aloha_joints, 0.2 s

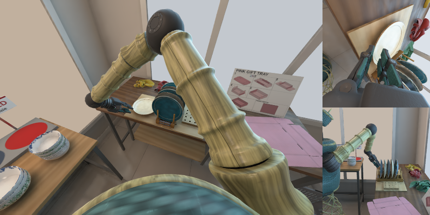R joints 122 -10 48 93 -79 -84 58, 719 108 81, 34 -62 -71, 35 -62 70, 20. Torso joints 557. Base. Head -11 43. Camera 133 -16 610, 72 -14 -68, -19 -98 0
[2.125, -0.180, 0.832, 1.623, -1.381, -1.470, 1.020, 0.18, 0.557, 0.000, 0.000, 0.000, -0.190, 0.751]

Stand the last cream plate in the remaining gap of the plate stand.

[2.126, -0.178, 0.832, 1.625, -1.382, -1.467, 1.023, 0.18, 0.557, 0.000, 0.000, 0.000, -0.190, 0.751]
